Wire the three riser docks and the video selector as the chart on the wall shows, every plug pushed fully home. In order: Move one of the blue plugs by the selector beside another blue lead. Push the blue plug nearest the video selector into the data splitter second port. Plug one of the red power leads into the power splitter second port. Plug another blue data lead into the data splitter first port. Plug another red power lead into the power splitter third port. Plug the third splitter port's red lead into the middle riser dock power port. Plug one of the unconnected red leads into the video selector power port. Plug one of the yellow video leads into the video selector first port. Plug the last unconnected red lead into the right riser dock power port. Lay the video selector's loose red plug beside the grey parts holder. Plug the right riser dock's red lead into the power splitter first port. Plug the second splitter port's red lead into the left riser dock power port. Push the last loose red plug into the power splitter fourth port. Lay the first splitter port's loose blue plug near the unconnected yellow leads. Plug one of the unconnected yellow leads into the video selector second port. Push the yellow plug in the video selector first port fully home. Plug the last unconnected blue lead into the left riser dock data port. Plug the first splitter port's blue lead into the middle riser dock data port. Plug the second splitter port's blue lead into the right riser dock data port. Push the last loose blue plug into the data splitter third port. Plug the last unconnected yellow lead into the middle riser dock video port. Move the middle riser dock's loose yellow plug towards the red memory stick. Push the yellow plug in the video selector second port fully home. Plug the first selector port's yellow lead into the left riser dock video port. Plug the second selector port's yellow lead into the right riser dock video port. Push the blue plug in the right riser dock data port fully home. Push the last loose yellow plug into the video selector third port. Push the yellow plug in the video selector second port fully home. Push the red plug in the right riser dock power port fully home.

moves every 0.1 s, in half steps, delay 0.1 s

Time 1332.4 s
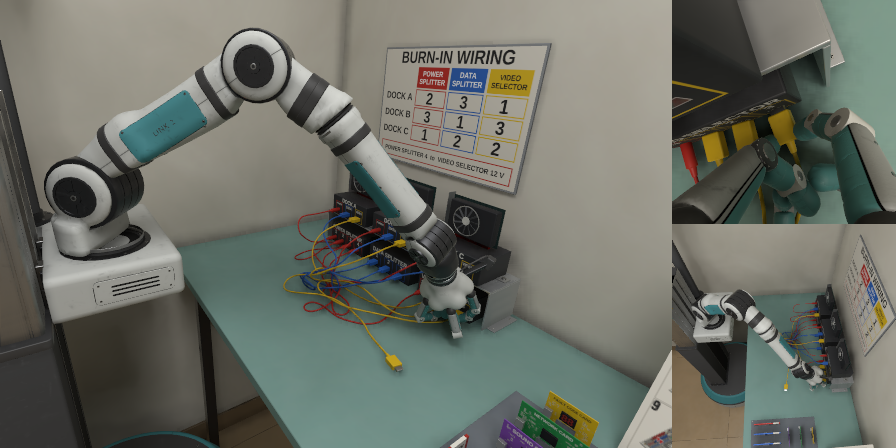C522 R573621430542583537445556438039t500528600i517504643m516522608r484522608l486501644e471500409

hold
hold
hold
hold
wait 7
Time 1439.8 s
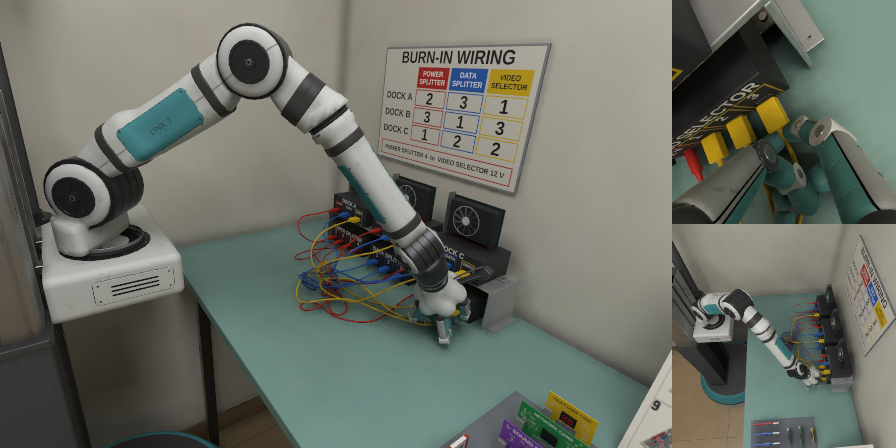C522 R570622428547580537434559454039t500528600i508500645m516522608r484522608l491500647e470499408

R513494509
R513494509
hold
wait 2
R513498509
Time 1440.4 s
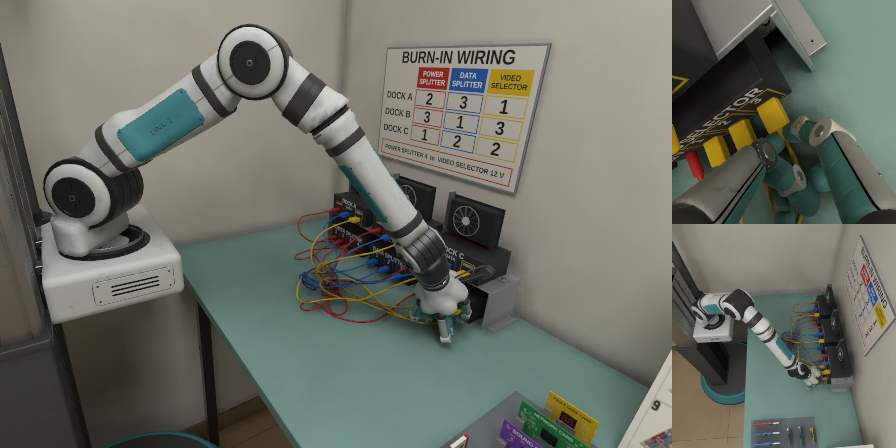C522 R571622428547580537434559454039t500528599i508502645m516522608r484522608l491502647e470499409

hold
R513498509
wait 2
R509498507
R504500504
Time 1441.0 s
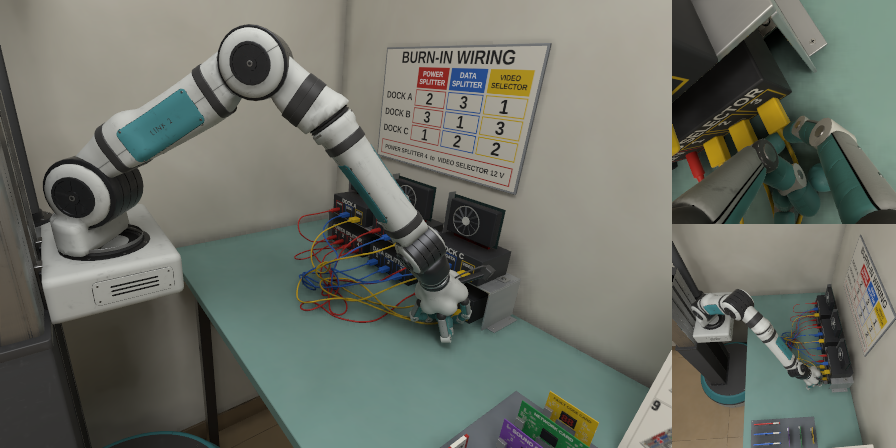C522 R571622428547580537434560454039t500528599i508502645m516522608r484522608l491502646e470499409

R500500500
R498498498
R498498498
R496496500
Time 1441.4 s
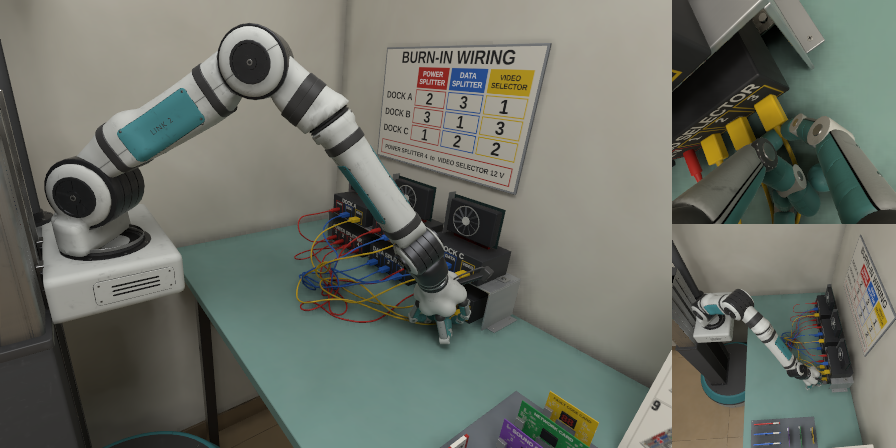C522 R570623427547580537434560454039t500528600i507498646m516522608r484522608l491498647e470499408

hold
R500496502
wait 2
Ri509497501l493498500
Rl491497501
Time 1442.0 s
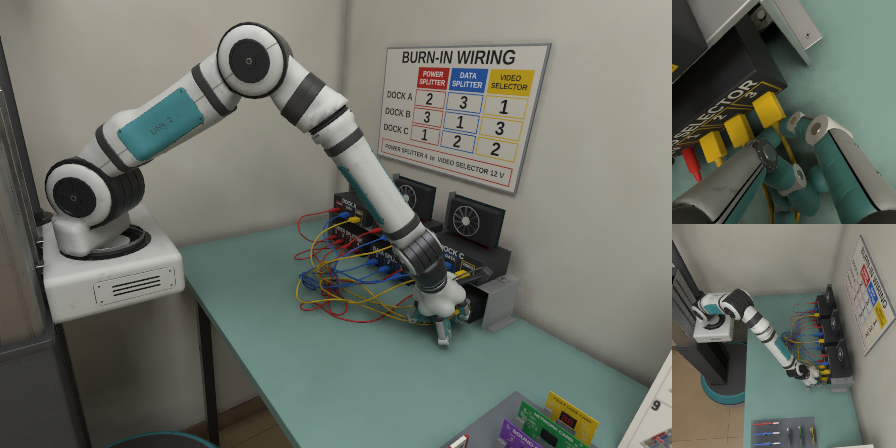C522 R570623427547580537434560454039t500528599i508496646m516522608r484522608l491496648e470499408

Ri509497501l491497501
Ri509497500l490496502
Ri509496500l496497502
Ri502499500l502501500
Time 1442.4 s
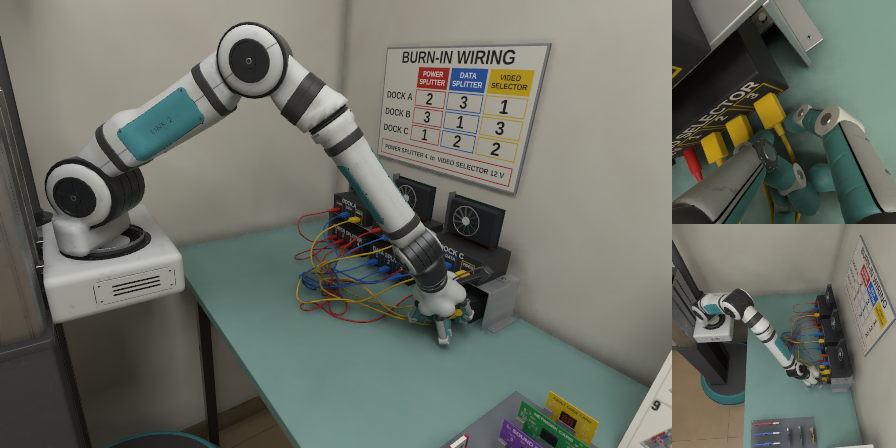C522 R570622428548580537434560455039t500528600i517493646m516522608r484522608l481493648e470499408

Ri498501501l505502498
Ri496502501l505503498
Rl502501498
hold
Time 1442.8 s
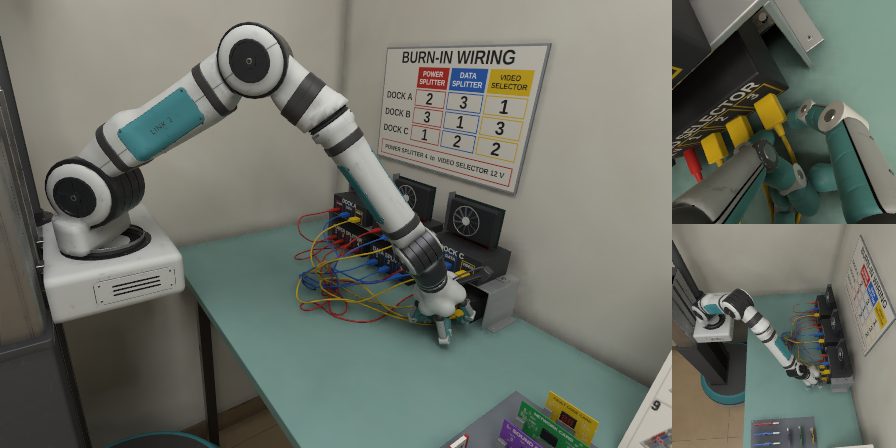C522 R570622427548580537434560455039t500528599i517494647m516522608r484522608l485495647e470499408

Ri499501500
Ri499501500
R496498498
R487498493
R479496486
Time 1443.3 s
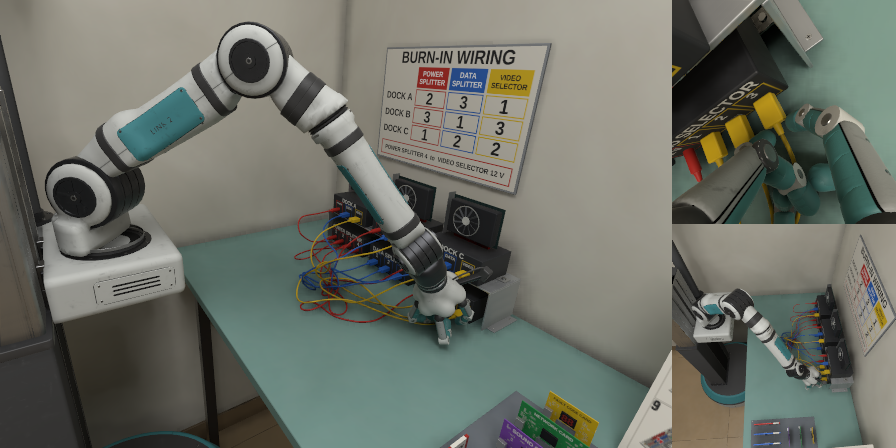C522 R569622427548580537434560455039t500528600i515495647m516522608r484522608l485495646e469498408

R472490482
R474484478500498502500
R488482473496498504500
R503486468495498508500
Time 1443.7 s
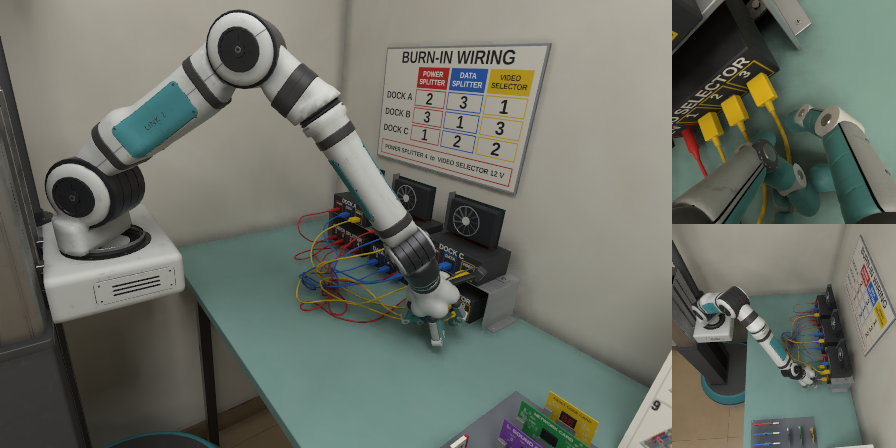C522 R565620422546581536433559454039t500528599i515495647m516522608r484522608l485495646e466495406

R515490467493498511500
R517494467493498511500
R510496479
R502498494498500502500
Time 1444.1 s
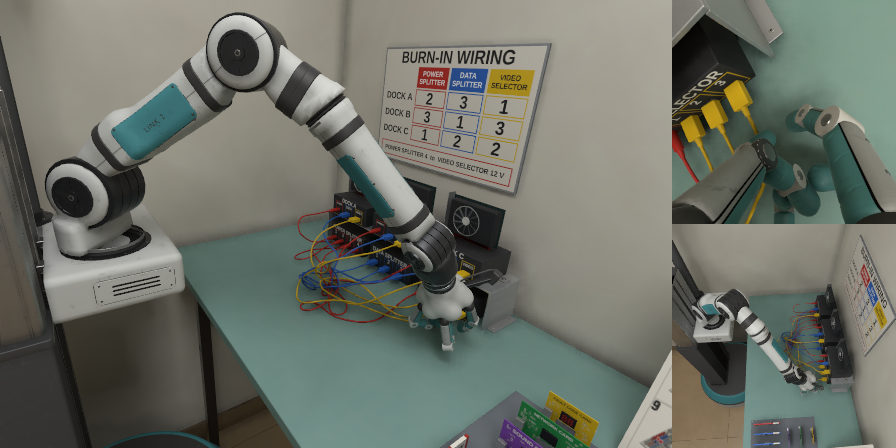C522 R568619416540585534430552450039t500528600i515495647m516522608r484522608l485495646e468497403

hold
hold
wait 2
R498496500
hold
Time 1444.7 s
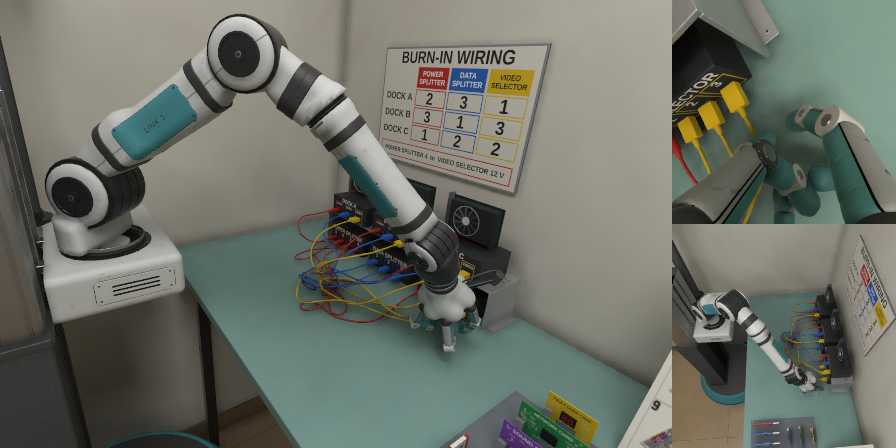C522 R568619416540586533430552450039t500528599i515495647m516522608r484522608l485495646e468497404

hold
hold
Ri509497500l491497500
hold
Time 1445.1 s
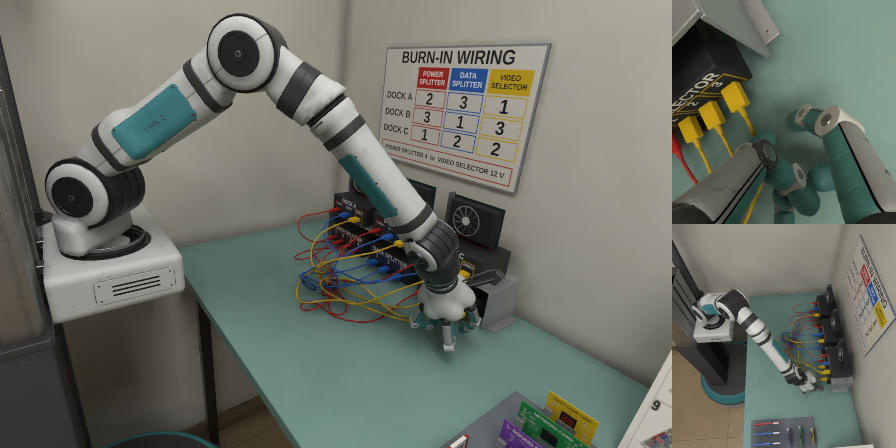C522 R568619416540586533430552450039t500528600i516495647m516522608r484522608l485495646e468497404

Ri509497499l491497499
Ri510497499l490497500
Ri511496500l488496501
Ri513496501l487496501
